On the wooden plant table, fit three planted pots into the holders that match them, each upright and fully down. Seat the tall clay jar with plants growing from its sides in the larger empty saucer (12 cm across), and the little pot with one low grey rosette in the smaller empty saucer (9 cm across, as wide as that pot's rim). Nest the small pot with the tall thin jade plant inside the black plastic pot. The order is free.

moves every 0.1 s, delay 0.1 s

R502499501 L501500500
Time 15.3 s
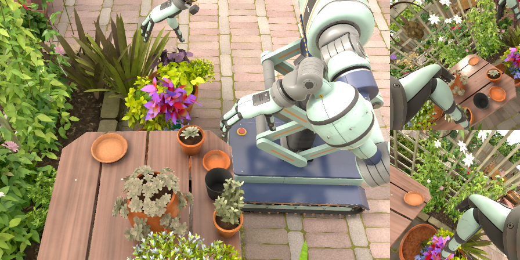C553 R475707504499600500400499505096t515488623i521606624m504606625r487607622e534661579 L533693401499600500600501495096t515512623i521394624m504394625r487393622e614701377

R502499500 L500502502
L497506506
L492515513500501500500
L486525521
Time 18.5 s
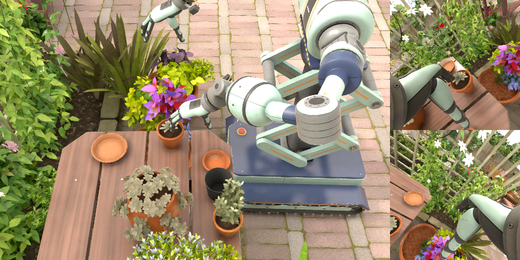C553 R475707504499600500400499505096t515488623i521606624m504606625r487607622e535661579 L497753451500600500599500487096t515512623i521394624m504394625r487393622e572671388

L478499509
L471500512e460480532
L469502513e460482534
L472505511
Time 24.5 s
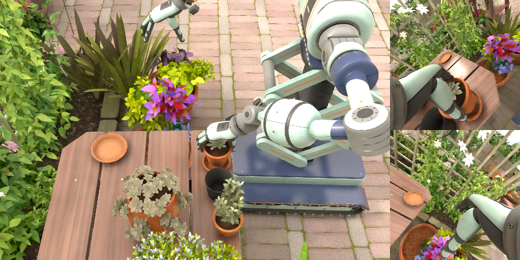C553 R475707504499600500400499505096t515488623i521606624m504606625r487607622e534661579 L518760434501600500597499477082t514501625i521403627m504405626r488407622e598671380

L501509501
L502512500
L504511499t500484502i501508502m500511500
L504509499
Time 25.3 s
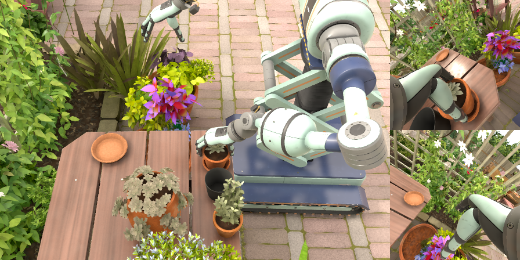C553 R475707504499600500400499505096t515488623i521606624m504606625r487607622e534661579 L517767435500600500597500477083t514503625i522404627m504406626r488407622e597681378

Lt500496501i500501500m500502500
Lt500501500i500499500m500499500
Lr500499500
Li500499500m500499500r500498500
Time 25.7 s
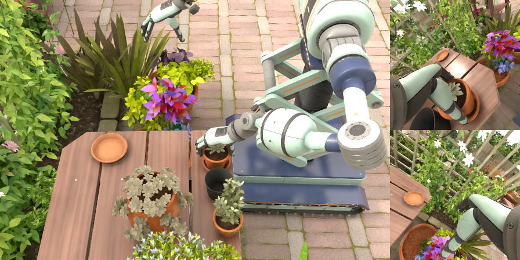C553 R475707504499600500400499505096t515488623i521606624m504606625r487607622e534661579 L517767435500600500597500477088t514507624i522403627m504405626r488407622e597681378

Lt500499500m500499500
Lt500501500m500496500r500496500
Lt501504499i500497499m500492500r500493500
Lt501506498i499494498m500491499r500490500
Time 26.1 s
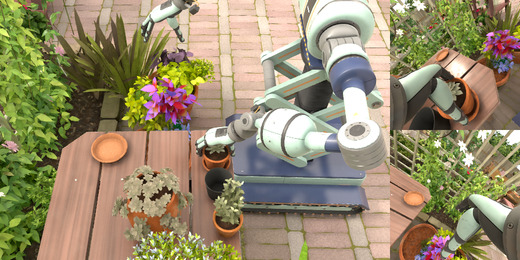C553 R475707504499600500400499505096t515488623i521606624m504606625r487607622e534661579 L517768435501600500597499477093t514508624i522401626m504400626r488402622e597681378

Lt501506499i499493498m500494500r500491500
Lt500503499
Lm500499500
hold
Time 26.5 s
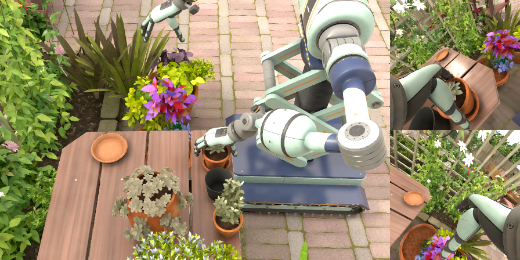C553 R475707504499600500400499505096t515488623i521606624m504606625r487607622e534661579 L517768435501600500597499477096t515513623i521395624m504394626r487393622e597681378

hold
hold
hold
L504497498
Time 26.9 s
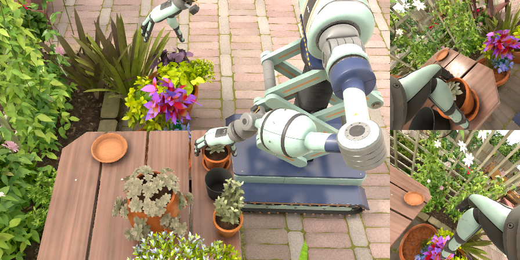C553 R475707504499600500400499505096t515488623i521606624m504606625r487607622e534661579 L517768435501600500597499477096t515513623i521395625m504394625r487393622e597681378

L504492498
L504485498
L504475499
L504467500
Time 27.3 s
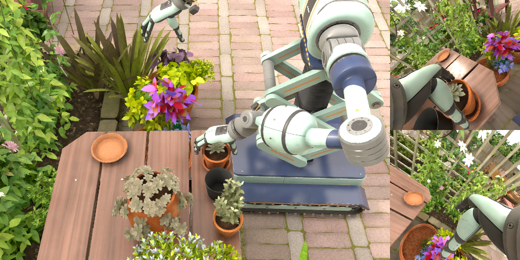C553 R475707504499600500400499505096t515488623i521606624m504606625r487607622e534661579 L518762435501600500597499477096t515513623i521395625m504394625r487393622e597675379

L503462500
L503465500
L502474499
L502484499
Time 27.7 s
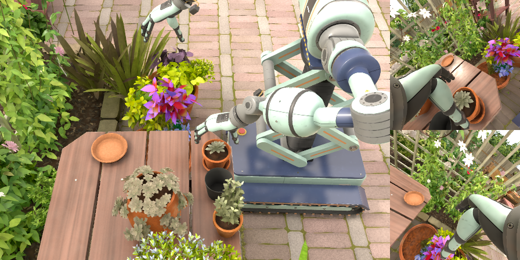C553 R475707504499600500400499505096t515488623i521606624m504606625r487607622e534661579 L518749435500600500597500477096t515513623i521395625m504394625r487393622e599662382

L502492499
hold
hold
hold
hold
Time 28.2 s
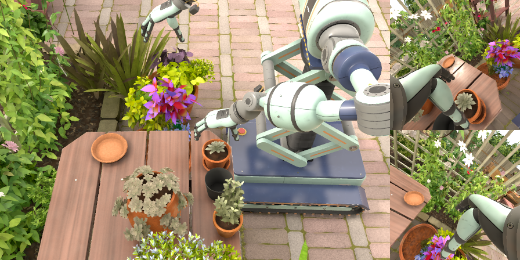C553 R475707504499600500400499505096t515488623i521606624m504606625r487607622e534661579 L517746435501600500597499477096t515513623i521395625m504394625r487393622e600658384

hold
hold
hold
hold
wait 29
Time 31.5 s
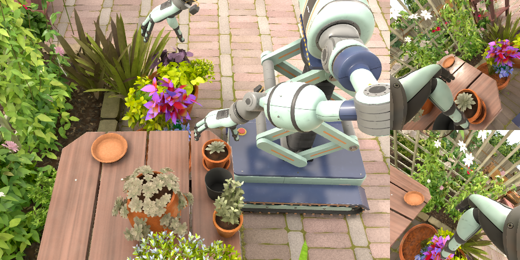C553 R475707504499600500400499505096t515488623i521606624m504606625r487607622e534661579 L517746435501600500597499477096t515513623i521395625m504394625r487393622e600658384

hold
hold
hold
hold
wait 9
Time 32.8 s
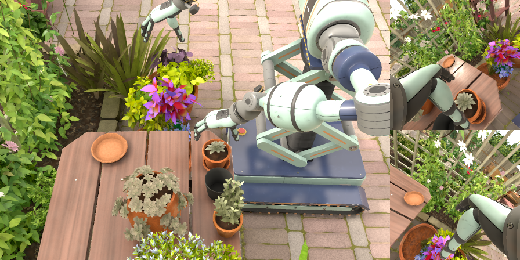C553 R475707504499600500400499505096t515488623i521606624m504606625r487607622e534661579 L517746435501600500597499477096t515513623i521395625m504394625r487393622e600658384

hold
hold
hold
hold
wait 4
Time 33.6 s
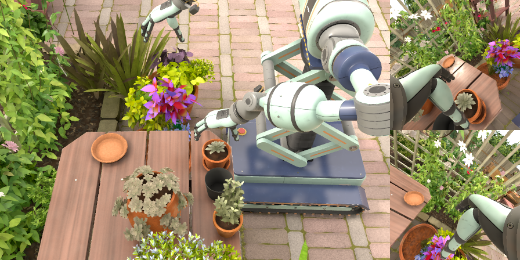C553 R475707504499600500400499505096t515488623i521606624m504606625r487607622e534661579 L517746435501600500597499477096t515513623i521395625m504394625r487393622e600658384

hold
hold
hold
hold
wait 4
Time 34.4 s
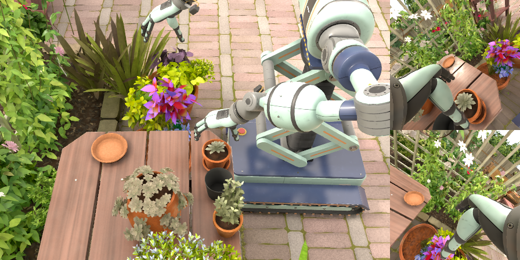C553 R475707504499600500400499505096t515488623i521606624m504606625r487607622e534661579 L517746435501600500597499477096t515513623i521395625m504394625r487393622e600658384

hold
hold
hold
hold
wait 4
